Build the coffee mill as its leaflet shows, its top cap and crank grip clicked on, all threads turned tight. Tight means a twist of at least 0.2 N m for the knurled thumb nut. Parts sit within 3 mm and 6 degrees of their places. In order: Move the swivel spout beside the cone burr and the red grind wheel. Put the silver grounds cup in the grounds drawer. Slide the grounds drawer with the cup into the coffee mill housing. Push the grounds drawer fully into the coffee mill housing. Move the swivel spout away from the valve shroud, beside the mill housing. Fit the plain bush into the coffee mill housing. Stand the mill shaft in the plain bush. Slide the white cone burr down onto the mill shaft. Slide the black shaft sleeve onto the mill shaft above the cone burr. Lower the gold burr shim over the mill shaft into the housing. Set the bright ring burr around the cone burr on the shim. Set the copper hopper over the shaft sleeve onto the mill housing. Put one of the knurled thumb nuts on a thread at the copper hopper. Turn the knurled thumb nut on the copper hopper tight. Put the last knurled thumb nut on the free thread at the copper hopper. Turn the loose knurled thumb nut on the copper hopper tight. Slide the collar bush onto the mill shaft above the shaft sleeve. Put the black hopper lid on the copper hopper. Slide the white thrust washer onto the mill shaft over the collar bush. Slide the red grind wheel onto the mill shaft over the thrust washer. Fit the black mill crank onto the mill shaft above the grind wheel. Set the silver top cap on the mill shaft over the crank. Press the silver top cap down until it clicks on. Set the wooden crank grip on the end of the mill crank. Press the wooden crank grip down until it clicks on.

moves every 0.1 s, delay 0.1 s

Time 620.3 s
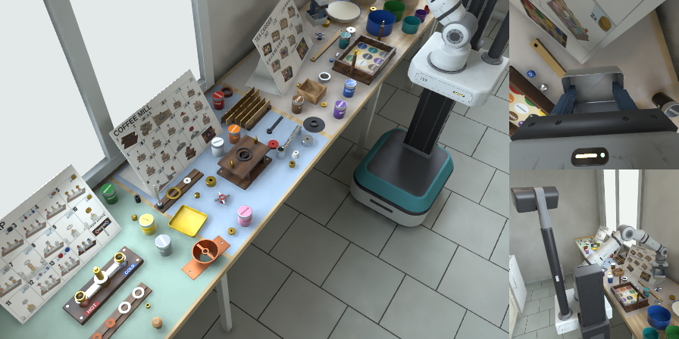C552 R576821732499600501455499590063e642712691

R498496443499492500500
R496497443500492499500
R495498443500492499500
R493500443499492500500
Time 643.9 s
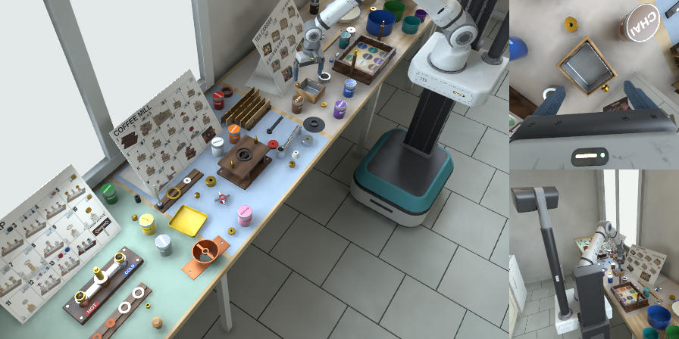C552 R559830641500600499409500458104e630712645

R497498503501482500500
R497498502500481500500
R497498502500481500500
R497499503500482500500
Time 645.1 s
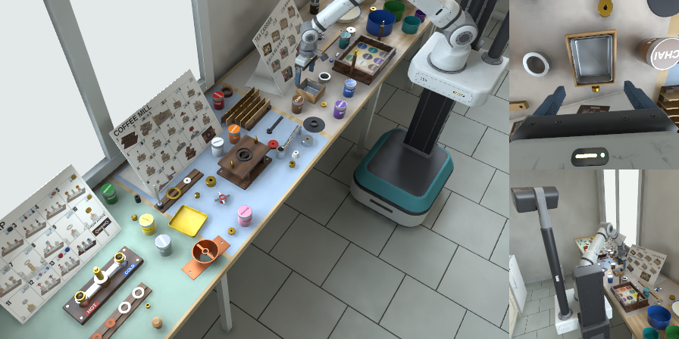C552 R557833643500600500442500418104e627715646

R500500500
R500506499
R499513499
R499524499
R499531500
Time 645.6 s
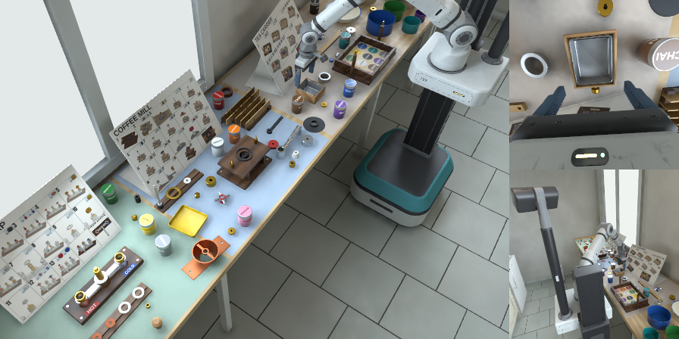C552 R557835643500600500442500418104e626716646

R500531500
R500525500
R501518500
R500512500
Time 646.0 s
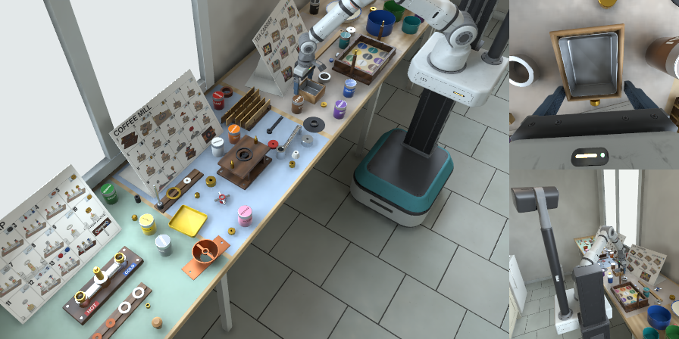C552 R556848642500600500442500418104e621724646

R500506500
hold
hold
R500499500500500501460
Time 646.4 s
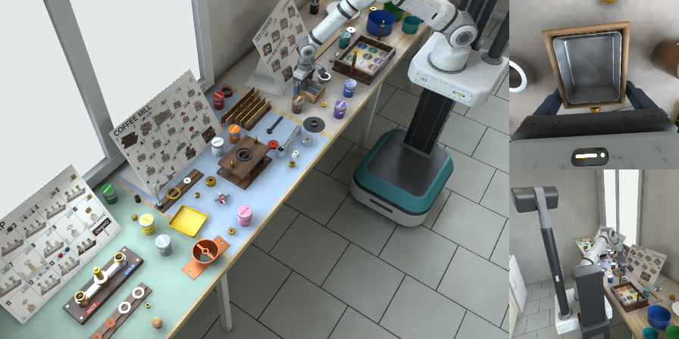C552 R556851642500600500442500418104e621726646

R500500500500500500460
R500500500500500500460
R500500500500500500460
R500500500500500500490
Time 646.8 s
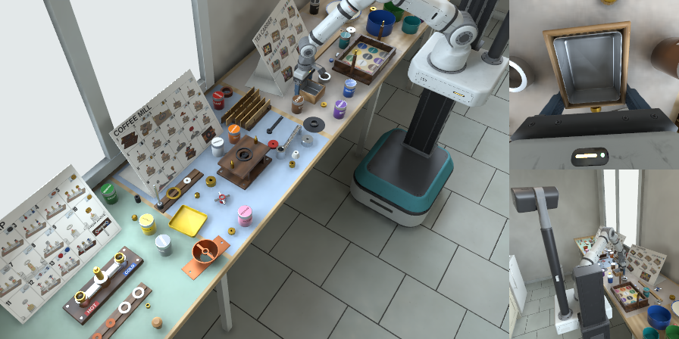C552 R556851642500600500442500418089e621725646

R500500500500500500490
R500500500500500500490
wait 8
R500493500
R500485500
R500477500
R501474500
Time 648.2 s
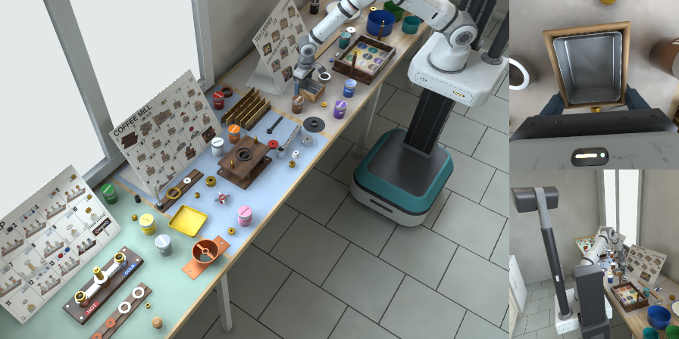C552 R556847642500600500442500418089e622722646

R500473499500501500500
R500473499500503500500
R500473498500505500500
R500474497499508500500
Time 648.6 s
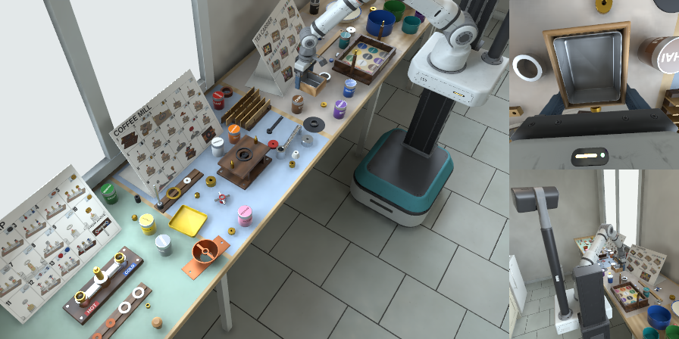C552 R556838642499600501441500419089e626717646

R500476495499512499500
R500478494500516499500
R500483493500518500500
R500487492500519500500
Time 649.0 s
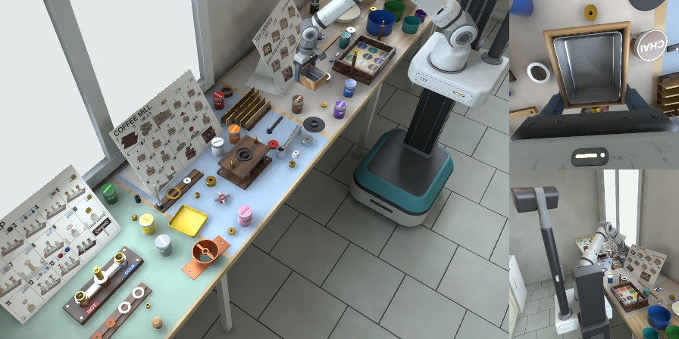C552 R556828640500600500428500430089e629712645

R500492492500519500500
R499494493500519500500
R499495493499520500500
R500495493499520500500
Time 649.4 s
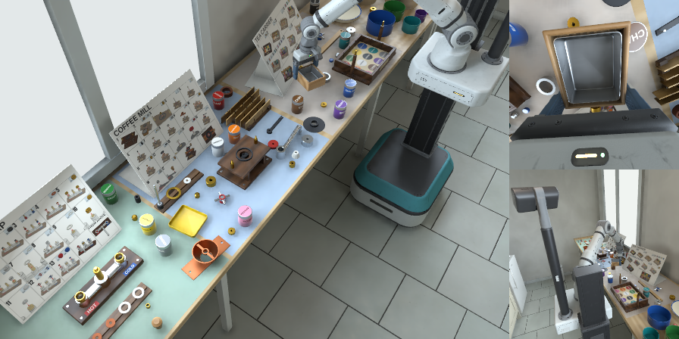C552 R556824637499600501412500452089e631711643

R500495493500519500500
R500495492500519499500
R500495492500519499500
R500496492500519500500
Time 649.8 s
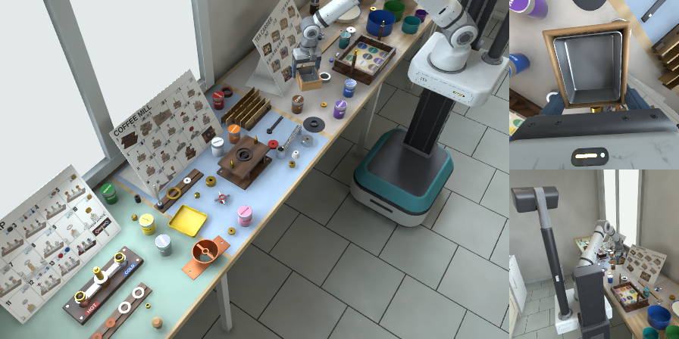C552 R556822634500600500402500479089e631710642

R500495493500519501500
R500495493499520500500
R499495493499520500500
R499496492499519500500
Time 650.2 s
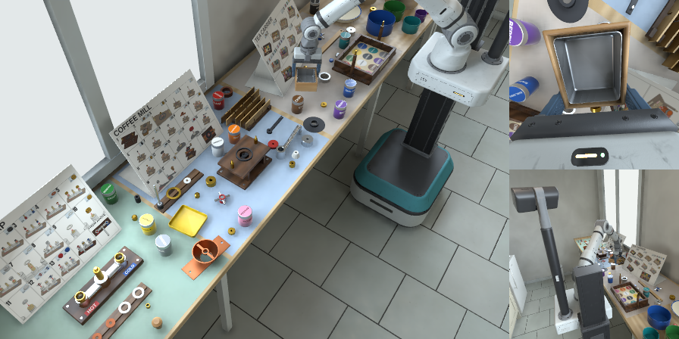C552 R556820631500600500401500511089e632710640

R500495492500519500500
R500495492500519500500
R500495493500519500500
R500495493500520500500
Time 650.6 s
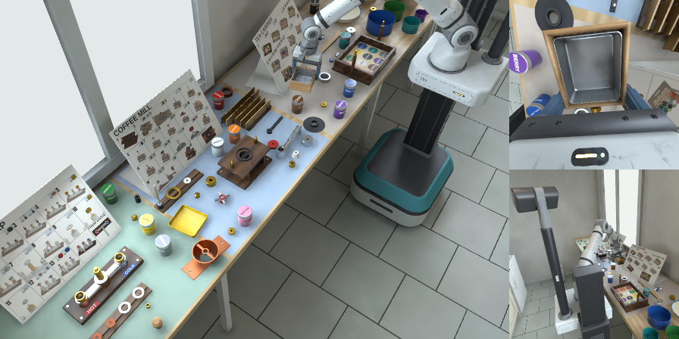C552 R556819628499600500406499534089e632709639

R500495493499520500500
R500495492499519500500
R500495492500519500500
R500495492500519500500
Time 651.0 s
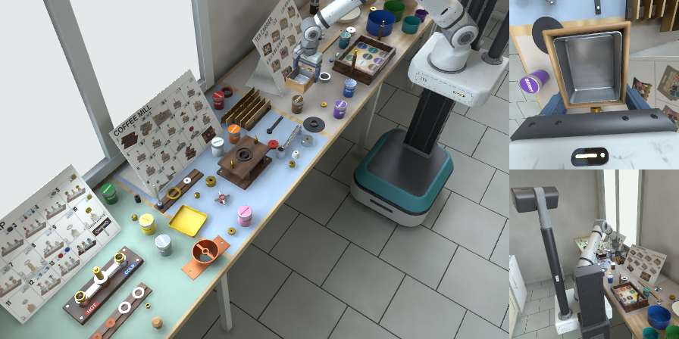C552 R556817625500600500419500559089e633709638

R500495493500519500500
R499495493499519500500
R499495493499519500500
R500496493500518500500
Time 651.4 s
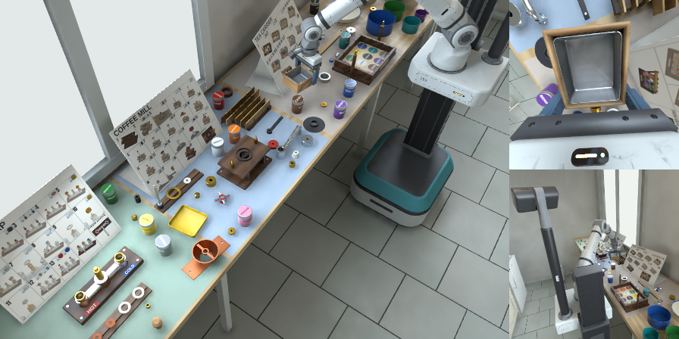C552 R555815622500600500439500579089e633709636

R500497495500514500500
R500497496500509500500
R500498498500505500500
hold
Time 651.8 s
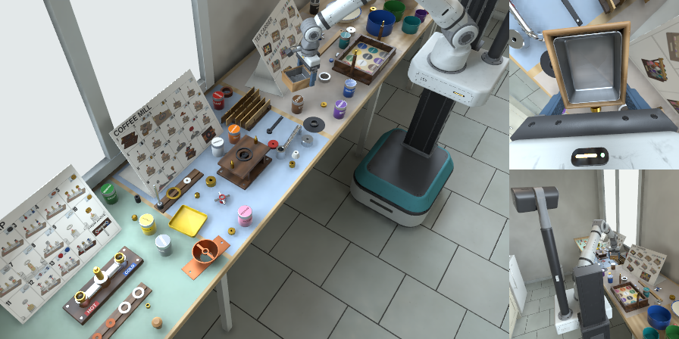C552 R555814620500600500456500590089e633709635

hold
hold
B503500500
B509500500
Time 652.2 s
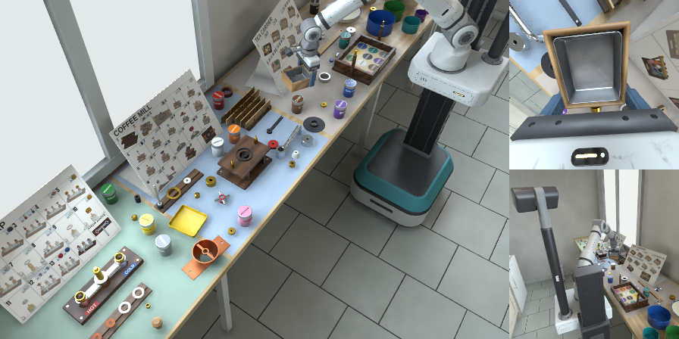C552 R555814619500600500458500591089e633709635

B515500500
B522500501
B528500501
B533500501
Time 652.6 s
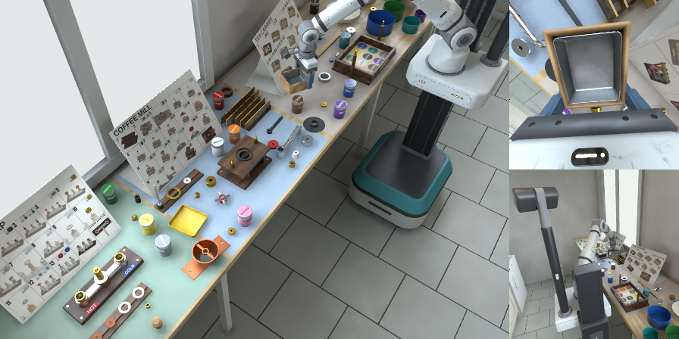C552 R551814614500600500458500591089e628709628

B538500501
B542500502
B546500502
B549500503
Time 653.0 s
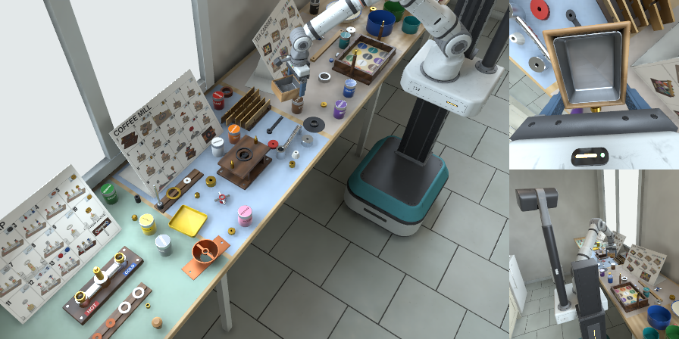C552 R543814603500600500458500591089e621709618

B551500503
B552501504
B552501504
B551501503
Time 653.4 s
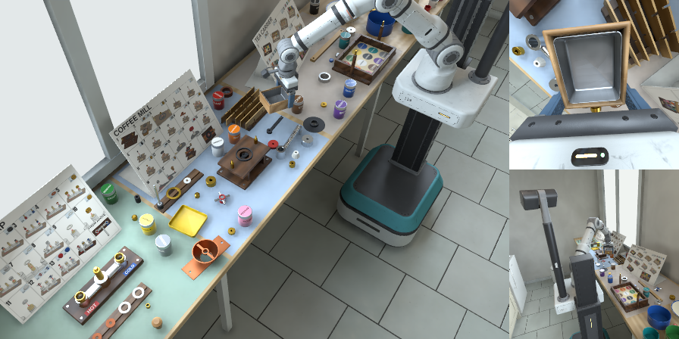C552 R529814583500600500457500590089e606709597

B549501501
B547501501
R501499501 B543501500
B539501499
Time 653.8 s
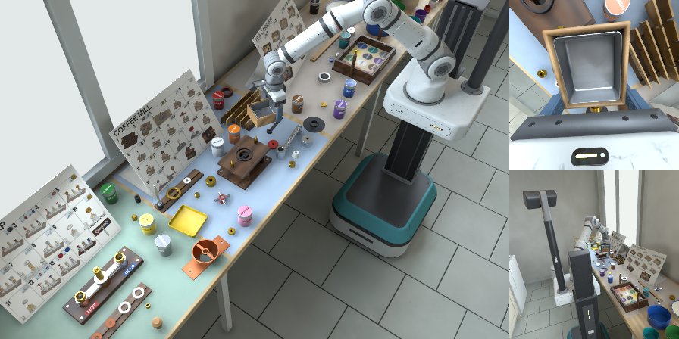C552 R519814568500600500457500590089e597709584

B535501499
B529502498
B523502498
B517502497
